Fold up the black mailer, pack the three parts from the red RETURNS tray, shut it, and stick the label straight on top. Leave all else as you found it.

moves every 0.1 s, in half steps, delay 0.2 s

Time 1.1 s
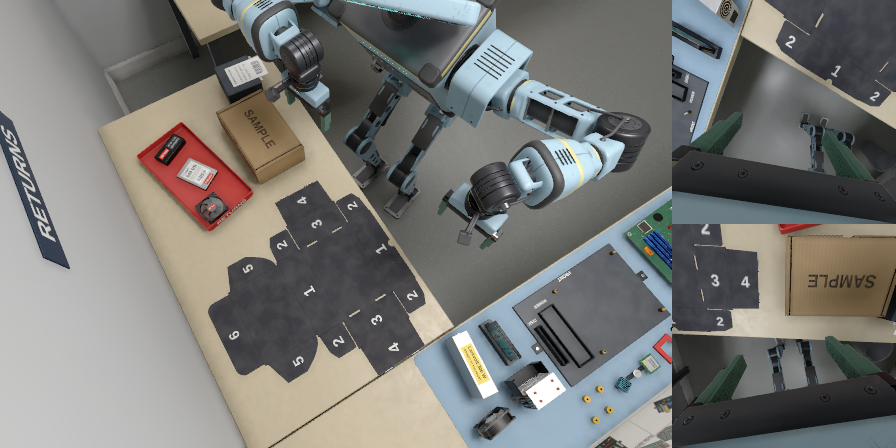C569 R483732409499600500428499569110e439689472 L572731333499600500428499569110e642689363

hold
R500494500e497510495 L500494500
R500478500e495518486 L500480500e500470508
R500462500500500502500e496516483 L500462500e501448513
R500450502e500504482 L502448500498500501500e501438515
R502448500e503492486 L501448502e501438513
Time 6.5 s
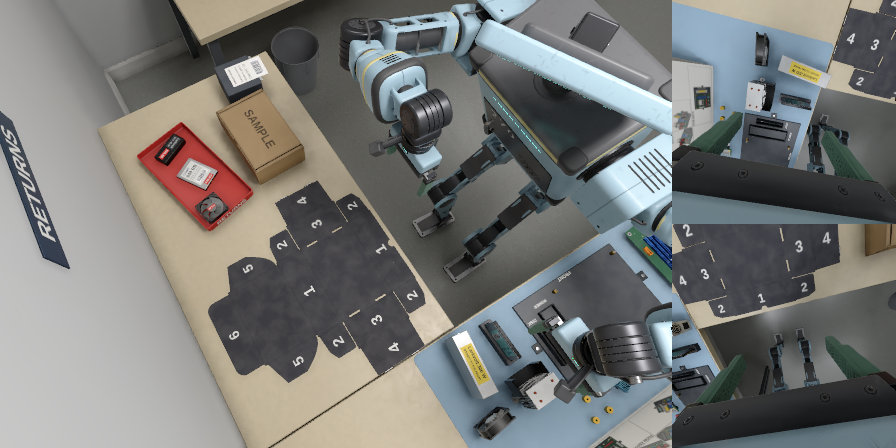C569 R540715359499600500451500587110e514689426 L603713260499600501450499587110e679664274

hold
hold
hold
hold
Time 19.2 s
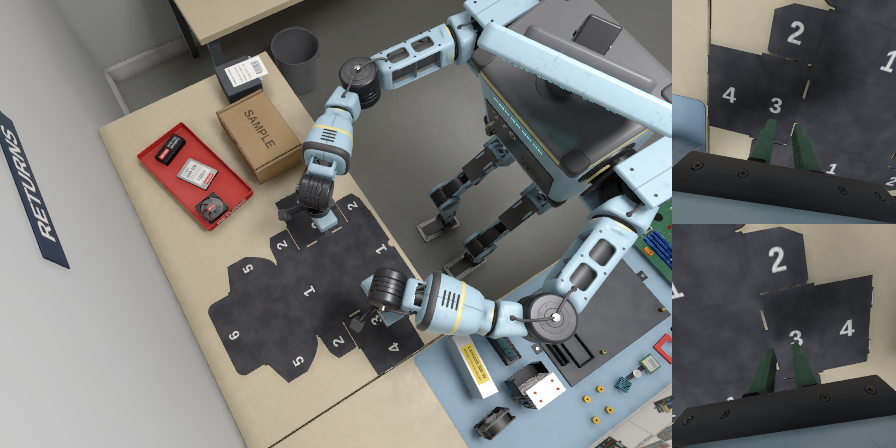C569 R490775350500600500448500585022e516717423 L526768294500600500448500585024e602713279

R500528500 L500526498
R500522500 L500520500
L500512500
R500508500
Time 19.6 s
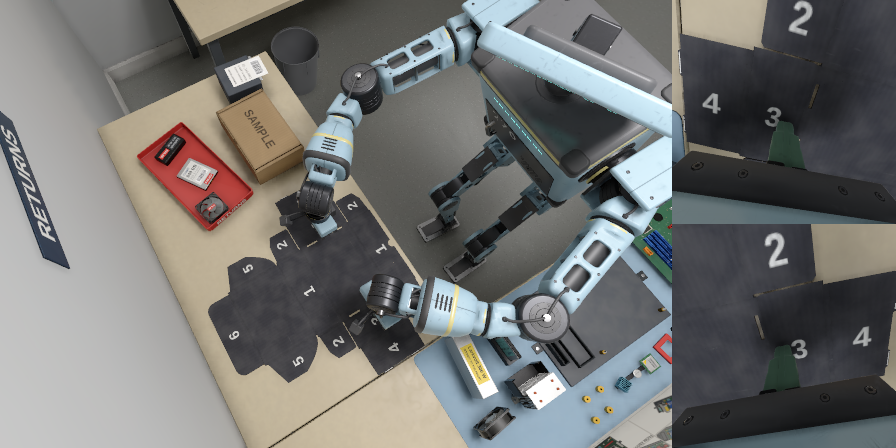C569 R490784350500600500448500585000e517722422 L526781294500600500447500585000e602720280

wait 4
L498500500
hold
hold
L498504500
L498508500
L498508500
hold
hold
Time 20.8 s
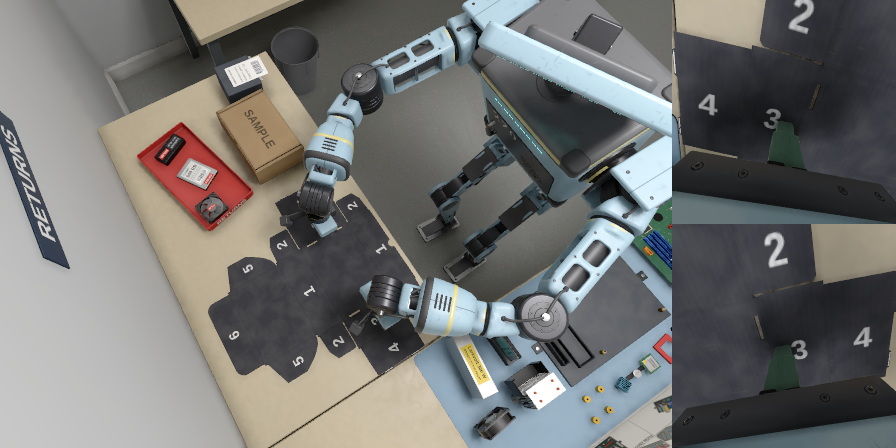C569 R490785350500600500448500585000e517722422 L526783294500600500447500585000e602721281

R514510510 L513510507
R530510520 L529510517
R543512527e487506542 L543510527e528502478
R550512531 L550510531e531502477
R555512534 L555512534e532504477
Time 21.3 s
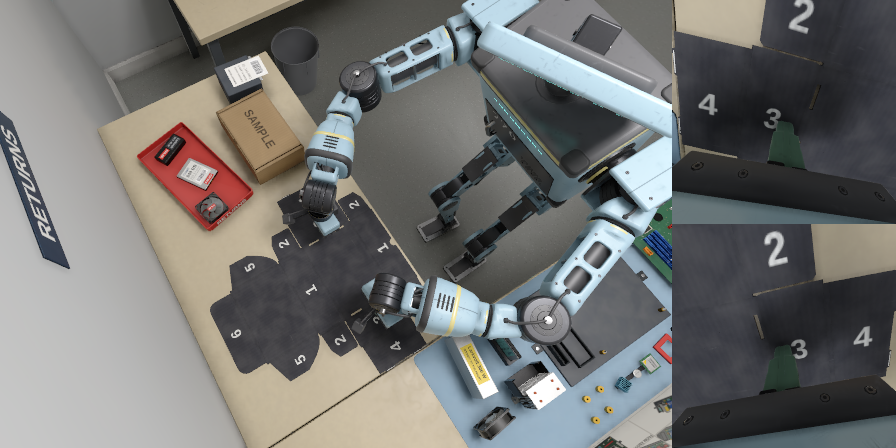C569 R492785351499600500448500585000e516723426 L527783295499600500447500585000e604721279

R559514537 L557512535
R558514539 L561512538501502496500
R558514539 L561512538
R559514537 L557512535
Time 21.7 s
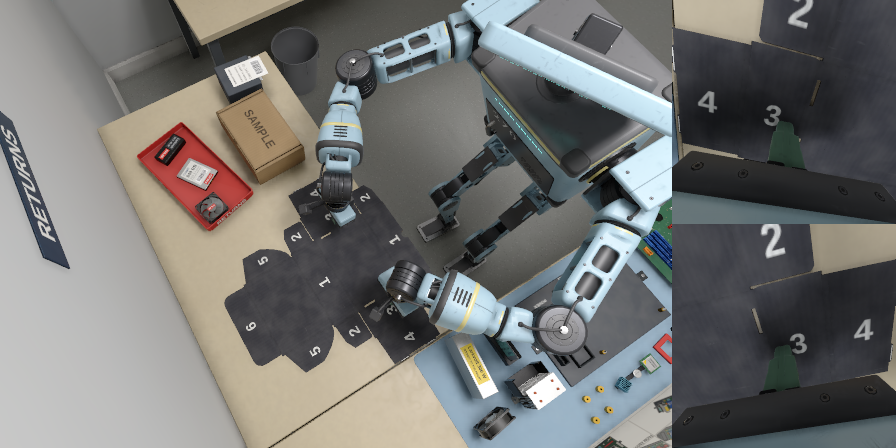C569 R503785358499600499448500585000e514723435 L538783302498600499447500585000e611721274

R555514534503500497500 L554512532
R548514530 L549512529
R541516527 L541512525
R526516519 L527512517
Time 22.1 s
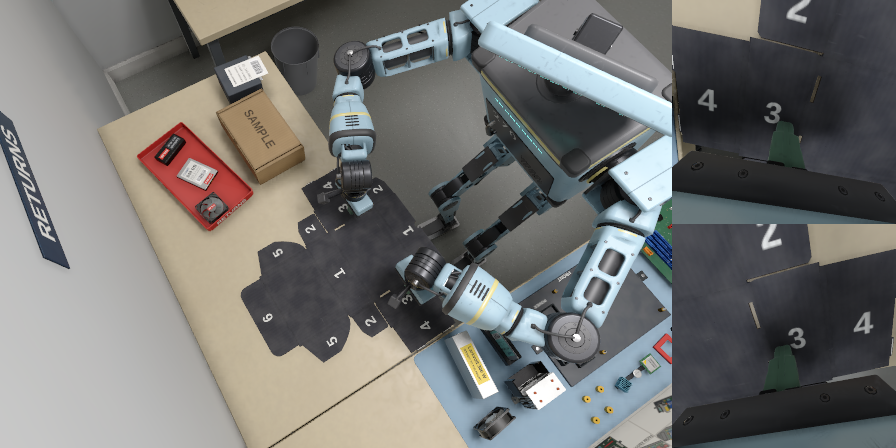C569 R513784364499600498448501585000e513725443 L548783309499600499448500585000e617722271

hold
hold
hold
R505496505502500499530e497490497 L504492501500500498540
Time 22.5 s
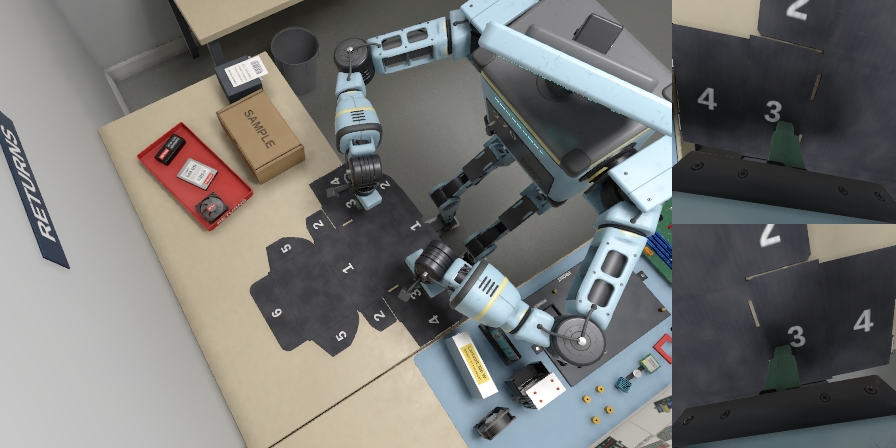C569 R519784368499600499448501585000e513726446 L554783312499600499448500585000e619723270

R508476508499500498500e495490513 L502472499503496497540e499480496
R518456529470508488500e506516586 L492450482514474487540
R532448555441514479500e523528666 L483442467525452473533
R537454569429518478500 L479444462530444468500
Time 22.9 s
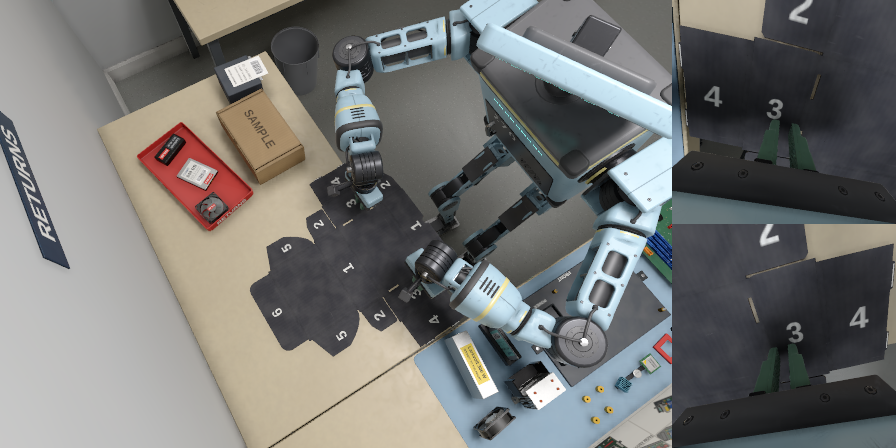C569 R519782369500600498448501585013e513725447 L555780312500600500447500585015e619721269

R542464564429518478500 L479450462530444468500
R544472556432516477500 L482456463528446470500
R536486544443514482500 L489468470525454475500
R528502530456512487500 L492482482519466482500
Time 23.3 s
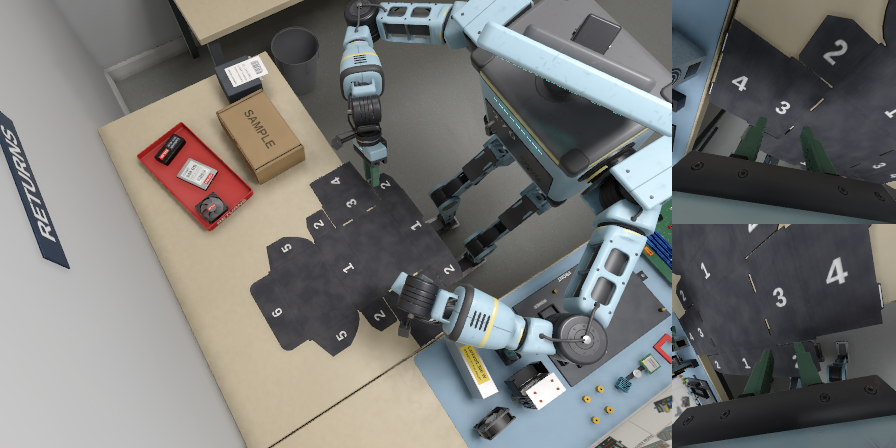C569 R528772383513584447464554576030e521729485 L550767303518594528416500554048e616717270

R526512521464508489500 L495492486514474485500
R526514521466508489500 L495492486512474484500
R525512523466508487500 L495492486512474484500
R524512520467508490500 L497492487514476487500
